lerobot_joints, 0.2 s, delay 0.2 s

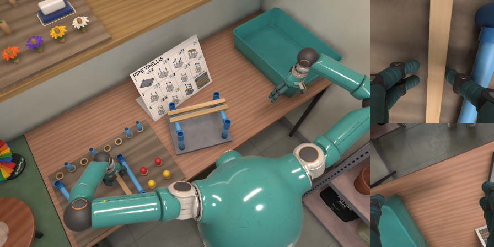R joints 90 96 -54 116 112 -101 -45, 375 -342 1099, 0 0 -100, 0 100 0, 126, tips 0 -75 146, 12 74 147, -12 74 147. L joints 62 113 -82 117 -83 54 -50, 298 502 859, 0 0 -100, 37 -93 0, 33, tips 0 26 146, 12 -25 147, -12 -25 147. Torso joints 465. Base. Camera -172 262 2093, 47 -11 -88, -27 -96 -3
{"right_j1.pos": 90.4, "right_j2.pos": 96.2, "right_j3.pos": -53.9, "right_j4.pos": 115.7, "right_j5.pos": 111.8, "right_j6.pos": -101.1, "right_j7.pos": -44.7, "right_grip.pos": 100, "right_thumb_x.pos": 0.0, "right_thumb_y.pos": -74.9, "right_thumb_z.pos": 145.6, "right_index_x.pos": 11.5, "right_index_y.pos": 73.6, "right_index_z.pos": 146.7, "right_middle_x.pos": -11.5, "right_middle_y.pos": 73.6, "right_middle_z.pos": 146.7, "left_j1.pos": 62.2, "left_j2.pos": 113.4, "left_j3.pos": -81.9, "left_j4.pos": 117.0, "left_j5.pos": -83.2, "left_j6.pos": 53.5, "left_j7.pos": -50.4, "left_grip.pos": 26, "left_thumb_x.pos": 0.0, "left_thumb_y.pos": 25.7, "left_thumb_z.pos": 145.7, "left_index_x.pos": 11.5, "left_index_y.pos": -24.8, "left_index_z.pos": 147.0, "left_middle_x.pos": -11.5, "left_middle_y.pos": -24.8, "left_middle_z.pos": 146.5, "t1.pos": 465.2, "forward.pos": 0.0, "left.pos": 0.0, "turn_left.pos": 0.0}

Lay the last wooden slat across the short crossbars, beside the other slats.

{"right_j1.pos": 90.4, "right_j2.pos": 96.2, "right_j3.pos": -53.9, "right_j4.pos": 115.7, "right_j5.pos": 111.8, "right_j6.pos": -101.1, "right_j7.pos": -44.7, "right_grip.pos": 100, "right_thumb_x.pos": 0.0, "right_thumb_y.pos": -74.9, "right_thumb_z.pos": 145.6, "right_index_x.pos": 11.5, "right_index_y.pos": 73.6, "right_index_z.pos": 146.8, "right_middle_x.pos": -11.5, "right_middle_y.pos": 73.6, "right_middle_z.pos": 146.8, "left_j1.pos": 62.2, "left_j2.pos": 113.5, "left_j3.pos": -81.9, "left_j4.pos": 117.1, "left_j5.pos": -83.2, "left_j6.pos": 53.5, "left_j7.pos": -50.4, "left_grip.pos": 14, "left_thumb_x.pos": 0.0, "left_thumb_y.pos": 16.5, "left_thumb_z.pos": 145.7, "left_index_x.pos": 11.5, "left_index_y.pos": -15.5, "left_index_z.pos": 147.0, "left_middle_x.pos": -11.5, "left_middle_y.pos": -17.1, "left_middle_z.pos": 146.5, "t1.pos": 465.2, "forward.pos": 0.0, "left.pos": 0.1, "turn_left.pos": 0.0}
